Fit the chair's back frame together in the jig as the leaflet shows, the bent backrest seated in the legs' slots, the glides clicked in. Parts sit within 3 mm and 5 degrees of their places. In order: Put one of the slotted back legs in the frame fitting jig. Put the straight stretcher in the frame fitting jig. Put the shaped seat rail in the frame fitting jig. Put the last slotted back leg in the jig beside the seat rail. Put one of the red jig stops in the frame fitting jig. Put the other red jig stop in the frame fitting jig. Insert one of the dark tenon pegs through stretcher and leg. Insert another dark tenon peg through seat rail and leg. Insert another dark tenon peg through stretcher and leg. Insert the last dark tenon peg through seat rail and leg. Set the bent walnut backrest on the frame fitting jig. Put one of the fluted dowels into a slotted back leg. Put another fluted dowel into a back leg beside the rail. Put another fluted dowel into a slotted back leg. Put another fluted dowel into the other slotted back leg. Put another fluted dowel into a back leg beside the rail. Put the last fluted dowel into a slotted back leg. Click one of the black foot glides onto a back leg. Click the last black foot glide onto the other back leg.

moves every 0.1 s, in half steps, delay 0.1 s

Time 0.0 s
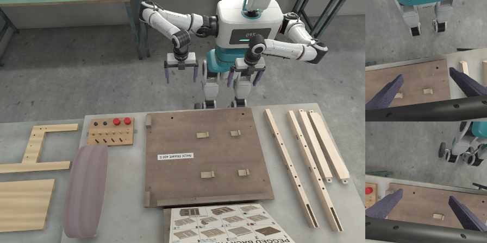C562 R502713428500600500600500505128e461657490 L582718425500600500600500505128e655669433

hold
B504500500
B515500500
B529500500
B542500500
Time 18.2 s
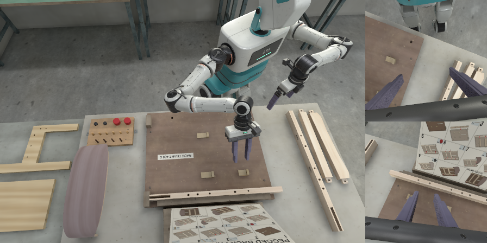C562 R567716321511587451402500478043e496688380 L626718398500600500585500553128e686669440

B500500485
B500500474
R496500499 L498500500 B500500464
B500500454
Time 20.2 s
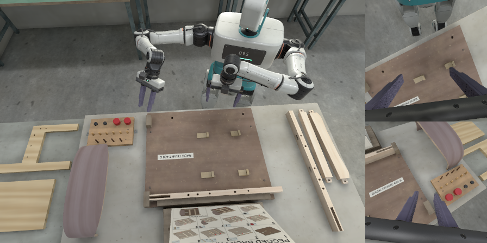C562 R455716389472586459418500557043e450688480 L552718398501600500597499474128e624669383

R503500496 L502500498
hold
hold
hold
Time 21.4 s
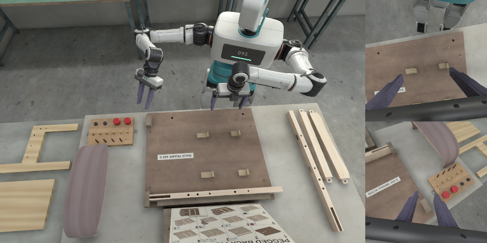C562 R454716392471587459419500559043e450688484 L558714385499600505600501509128e632661382

L547496448506454497500
L547500450504454497460
L551502452504454497470
L554504455506454497500
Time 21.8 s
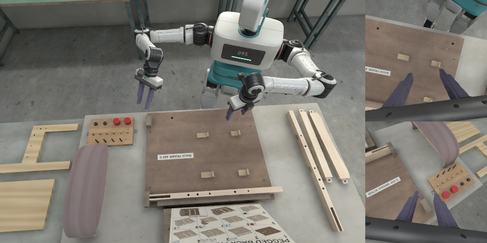C562 R454716392471587459419500559043e450688484 L569714374498600508590498543064e641662381

L556504455506452497500
L558506457507452495500
L560508461505454495500
L561510464505454495500
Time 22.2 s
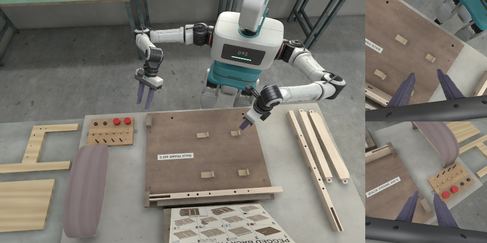C562 R454716392471587459419500559043e450688484 L581715365497599513569493572062e651664380

L565510466505454493500
L567512468507454493500e545502510
L568514471507454493500
L570514473505454493500
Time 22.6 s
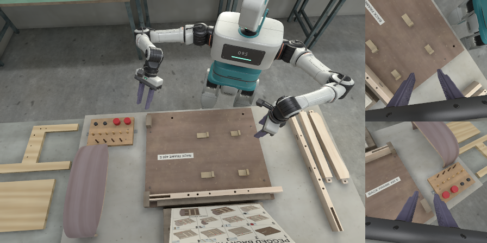C562 R454716392471587459419500559043e450688484 L596717357496599516538486591062e661666382

L572516477505454493500
L573516481505454491500
L573518483507454491500
L575520486507454491500
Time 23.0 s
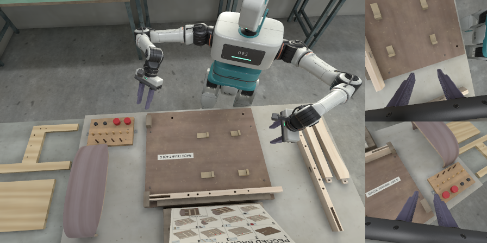C562 R454716392471587459419500559043e450688484 L612721352496598519503481598062e672668385

L576520488506454489500
L578520492506454489500
L579520496506456489500
L581522499506456489500e543506526
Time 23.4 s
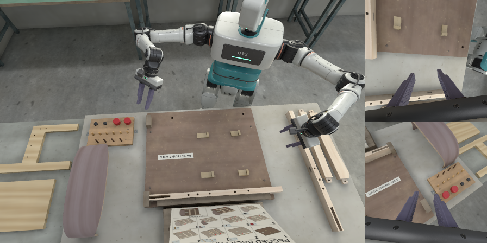C562 R454716392471587459419500559043e450688484 L629725350496597523467477592062e681671388

L580524503506454489500e543504528
L580522505506454489500
L582524509506456487500
L583528513506456487500
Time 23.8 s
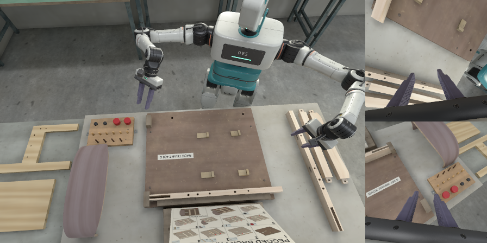C562 R454716392471587459419500559043e450688484 L646730351496597526436478574062e691672394

L583528515506456487500
L584530519508456485500
L584532521508454485500
L581536525506454485500
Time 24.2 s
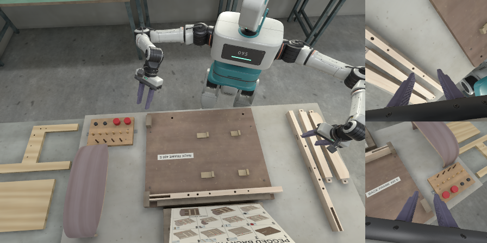C562 R454716392471587459419500559043e450688484 L665737355497596529413483546062e699676401

L583540529504456484500
L583550531506458485500
L578560533506458485500
L567574529504464484500
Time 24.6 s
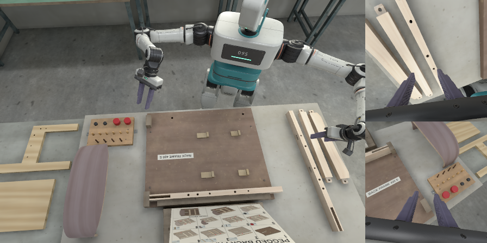C562 R454716392471587459419500559043e450688484 L685749362497594533401494509062e708682412

L553582525504472488500
L534568517503482492500
L517548508501490496500
L506524503
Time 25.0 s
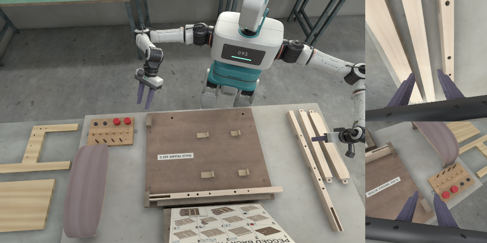C562 R454716392471587459419500559043e450688484 L693762366498594535400500495062e710685415

hold
hold
hold
hold
L498518500
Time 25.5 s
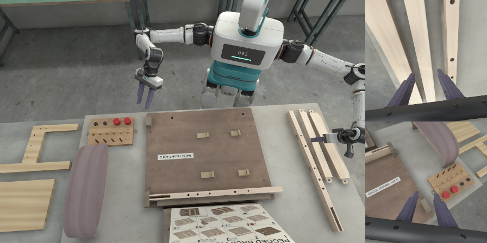C562 R454716392471587459419500559043e450688484 L694764366498594534400500494062e710686415

L498538500
L500546500e496502487
L500544500500502500500e495502489
L500534500e495504491
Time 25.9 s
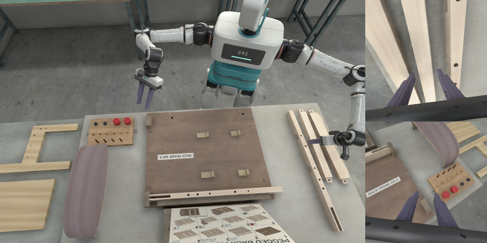C562 R454716392471587459419500559043e450687484 L693773366498594534400500494062e709686413

L500524500e499504494
L500512500
hold
hold
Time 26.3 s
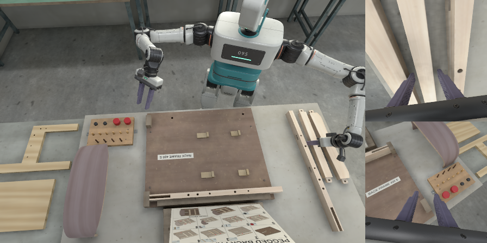C562 R454716392471587459419500559043e450688484 L693776366498594534400500495062e709687412

L500500500500500500460
L500500500500500500460
L500500500500500500460
L500500500500500500460
L500500500500500500490
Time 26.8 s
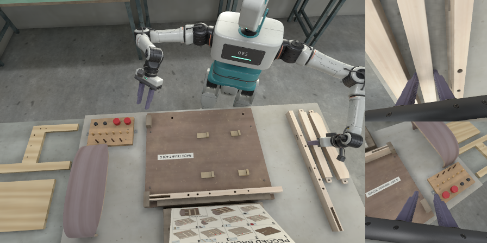C562 R454716392471587459419500559043e450688484 L693776366498594534400500495040e709687412

L500500500500500500490
L500500500500500500490
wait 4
L500478500
L496454499
L478432497
L454420496
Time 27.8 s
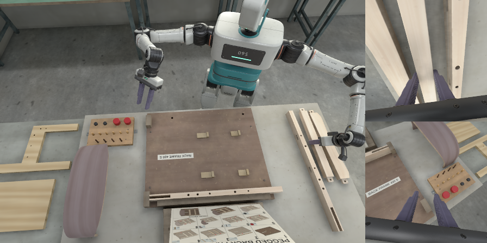C562 R454716392471587459419500559043e450688484 L693772366498594534400500495040e709686413

L430424495
L414436495
L404448493
L400454493e471478462
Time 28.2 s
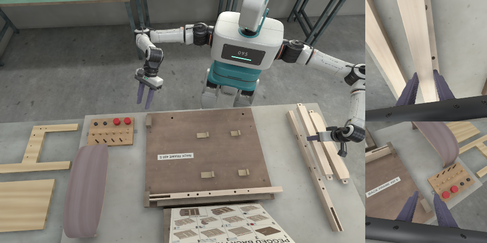C562 R454716392471587459419500559043e450688484 L679756365499594534400500495040e708683411

L400460495e467478459
L398464495e461480457
L396468494e456482454
L394472492e450482453
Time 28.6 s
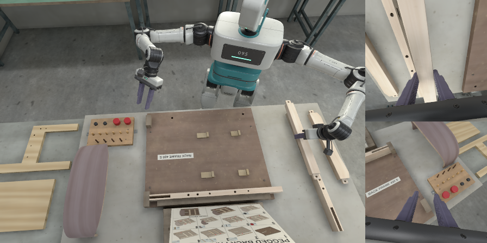C562 R454716392471587459419500559043e450688484 L657747364499594534400501495040e701679402

L392476492e442478452
L392478492
L394482492500498500500
L394488494
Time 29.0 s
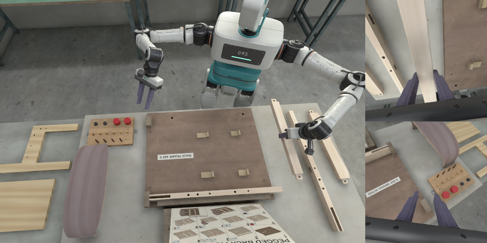C562 R454716392471587459419500559043e450688484 L634742362499594534400501495040e688674392

L392494494500500502500
L392500492
L392508492
L394516492
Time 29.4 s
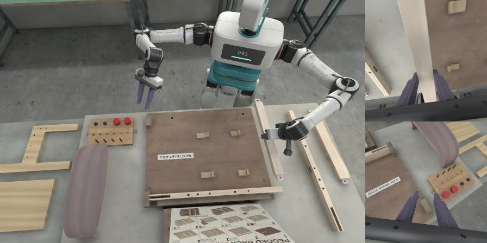C562 R454716392471587459419500559043e450688484 L610741361499594534400501494040e671673383

L398530493
L406544494
L426562494e427528488
L448574495e448532495
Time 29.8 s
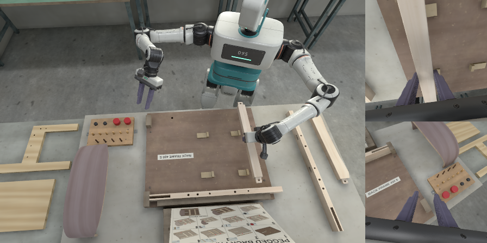C562 R454716392471587459419500559043e450688484 L587748359498594535400500494040e651677378

L470564496
L486544498
L496520497
L500506500
